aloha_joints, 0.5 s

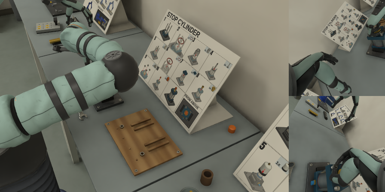R joints 111 31 -81 109 85 -73 86, 443 121 130, 0 1 -100, 71 71 0, 4, tips 14 26 90, 15 48 91, 5 36 59. L joints 84 111 -59 123 117 -64 37, 470 331 213, 0 0 -100, -94 34 0, 74, tips 12 4 105, 20 -82 105, 6 -83 105. Torso joints 164. Camera 221 -711 687, 36 68 -64, 88 -47 0
[1.472, 1.936, -1.036, 2.154, 2.046, -1.111, 0.645, 0.92, 0.012, 0.004, 0.105, 0.020, -0.082, 0.105, 0.006, -0.083, 0.105, 1.944, 0.549, -1.412, 1.894, 1.488, -1.274, 1.504, 0.05, 0.014, 0.026, 0.090, 0.015, 0.048, 0.091, 0.005, 0.036, 0.059, 0.164]

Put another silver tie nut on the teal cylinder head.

[1.472, 1.937, -1.036, 2.155, 2.046, -1.112, 0.646, 0.92, 0.013, 0.004, 0.105, 0.020, -0.082, 0.105, 0.006, -0.083, 0.105, 1.934, 0.547, -1.418, 1.896, 1.472, -1.271, 1.508, 0.09, 0.014, 0.023, 0.091, 0.015, 0.052, 0.091, 0.005, 0.036, 0.059, 0.164]
